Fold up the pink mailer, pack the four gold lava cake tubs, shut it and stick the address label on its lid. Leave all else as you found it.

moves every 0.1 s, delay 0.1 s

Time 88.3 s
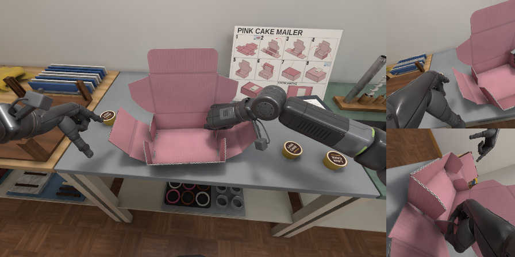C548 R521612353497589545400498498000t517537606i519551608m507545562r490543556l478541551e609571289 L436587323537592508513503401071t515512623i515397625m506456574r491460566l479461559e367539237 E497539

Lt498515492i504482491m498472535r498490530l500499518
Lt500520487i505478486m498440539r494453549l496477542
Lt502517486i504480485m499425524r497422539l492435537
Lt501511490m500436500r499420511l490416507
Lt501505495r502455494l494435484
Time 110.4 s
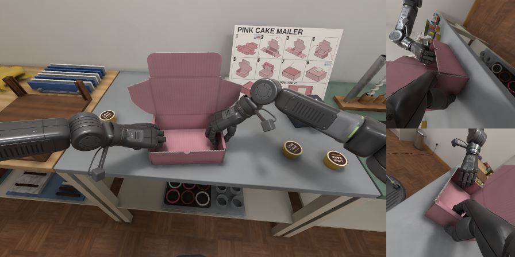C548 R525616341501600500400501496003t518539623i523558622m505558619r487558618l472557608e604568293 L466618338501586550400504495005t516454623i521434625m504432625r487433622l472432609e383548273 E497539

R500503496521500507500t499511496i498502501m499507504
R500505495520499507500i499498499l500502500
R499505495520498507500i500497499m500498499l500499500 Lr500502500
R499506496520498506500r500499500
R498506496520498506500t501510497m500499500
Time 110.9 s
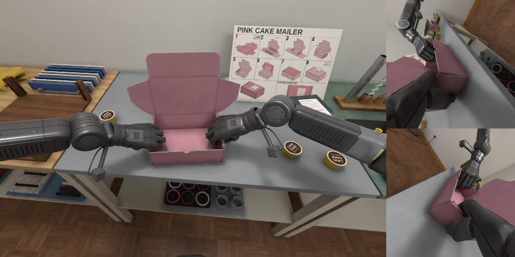C548 R525618342490594533401491493007t516541623i521561624m504565624r488563621l472564609e614570285 L465619338500586550400504495006t516454623i521434625m504433625r487433622l472433609e382548273 E497539

R498507496518498506500i500498500
R498507496512498504500 Lr501503499
R498508497r500499500
R497510498
R497512498 Lt500490496r500502500
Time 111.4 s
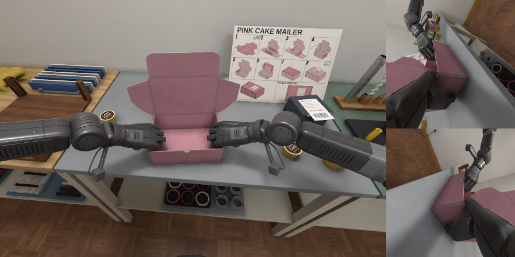C548 R525618342483585550402486489007t516540623i521561624m504564624r488563621l472564609e619573278 L465619338500586550400504495006t516454623i521434625m504433625r488434622l472433609e382548273 E497539

Rr500499500
hold
Lr500503499
R498511498502499500500r500499500
hold
hold
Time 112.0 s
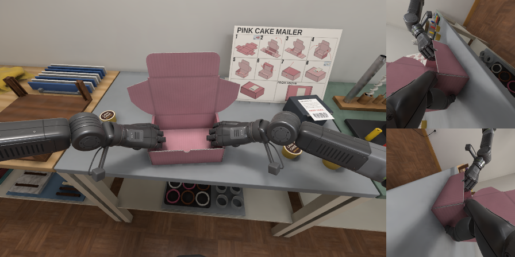C548 R524619342483585550402486489008t515539624i521560624m504564624r488562622l472564609e619573278 L465619339500586550400504495006t516454623i521434625m504433625r487434622l472433609e383548273 E497539

R498509498t501508497 L498506501t500492497i500504499r500502500
R498507498t500503499l500499500 L498505501t500497499i500501500r500501500
R498505498t500499500i500501500r500501500l500501500 L498503501t500501500i500499500m500499500r500499500l500499500
R498502498t500499500i500502500m500502500r500502500l500502500 L498502501t500501500i500499500m500498500l500498500
R499500498t500499500i500503500m500503500r500503500l500503500 L498501501t500502500i500498500m500497500r500498500l500497500
R499497498t500499500i500503500m500504500r500503500l500503500 L498497500t500502500i500497500m500497500r500497500l500497500
R500486498t500493500i500506501m500506501r500506500l500507500 L498487500t500508500i500494500m500494500r500494500l500494500e499492498
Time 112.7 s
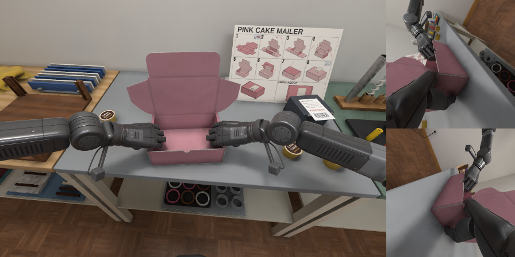C548 R524618341482585549402486489012t515536624i521562624m504566624r488563622l472565609e619573278 L465618338500586551400503495009t516456624i521433625m504431625r487432622l472431609e382548272 E497539

R501474498t500485500i500509501m500508501r500507500l500508500 L499475500t499520500i500489500m500489500r500490499l500490500e499485497
R504462498501501500500i500507501m500505501 L499463499500500500500t499526500i500484500m500485500r500488499l500486500
R508457497500502499500t500492500m500502500 L497459498497500500500t499523500i500487500m500488500r500489499l501491500
R518458496498503498500m500498500e510477494 L492462499493500499500t500514500i500493500m500494500r500495500l500495500
R529462495496505498500 L489469499489500497500i500499500m500500501r501500500l500500499
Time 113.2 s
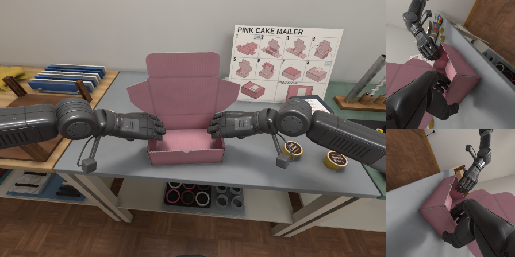C548 R526605341483584551401487490035t515522624i521571625m504574625r488571622l472574609e621568277 L465605338500587550400503495049t515480624i521416625m504416625r487419621l473417609e381541270 E497539

R540471494494508497500 L486477499484499496500i500503500m500503500r500502500l500501500
R548479492494509497500 L483482498481499495500i500504500m500504500l500501500
R552490492494509497500 L482486497480500494500i500504501m500504500
R555499493493509496500 L482487497480500494500i500503500
R556506494493510496500 L482487497480499494500e503500504
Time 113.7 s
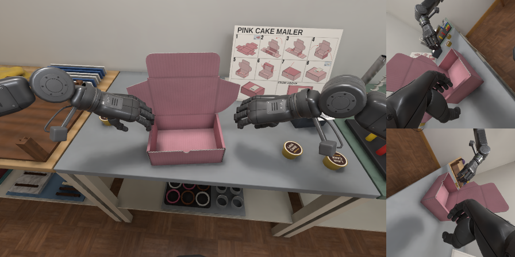C548 R546592338493589545400491503034t515522624i521571625m504572625r488571622l472574609e630558266 L457594336506596526401508493053t515487624i521418625m504418625r487419621l473417609e379541267 E497539

R556510494494510496500 L483488497481499495500
R553515493495509497500 L489491498488500497500
R550518493495507497500
R545523494496504498500
R539525496498503499500
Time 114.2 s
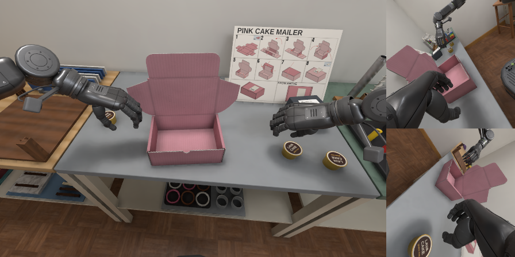C548 R574598335505593536402498519034t515522624i521571625m504571625r488571622l472574609e636555251 L451590335514599502401514490052t515487624i521420625m504419625r487419621l473417609e380541269 E497539

R524519497
hold
hold
hold
hold
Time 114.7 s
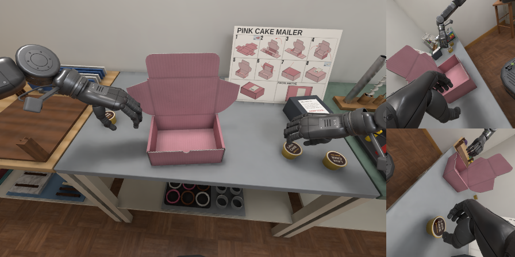C548 R584605334506594534402499521034t515522624i521571625m504571625r488571622l472574609e638554245 L451590335513599502401513490052t515487624i521420625m504419625r487419621l473417609e380541269 E497539

hold
R499498498 L499500499
R499498497
R499498498 L499500499
hold
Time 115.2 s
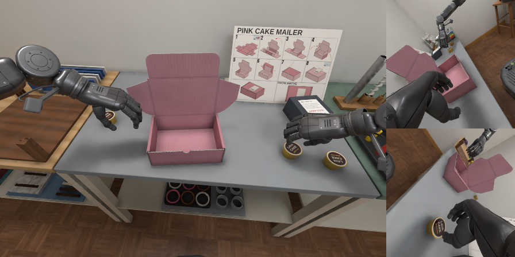C548 R584605333506594534402499521034t515522624i521571625m504571625r488571622l472574609e638554245 L451590335513599502401513490052t515487624i521420625m504419625r487419621l473417609e380542269 E497539

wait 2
Ri500501500
Rt500494501i501508502m500504501r500497499l501499500
Rt500482502i502520502m500514502r500483489l502489497
Rt500472500i502526501m501526502r501471471l505474485
Rt500472498i502524498m502529500r502472454l507466463
Rt500481497i501516497m502522498r502486457l505476458
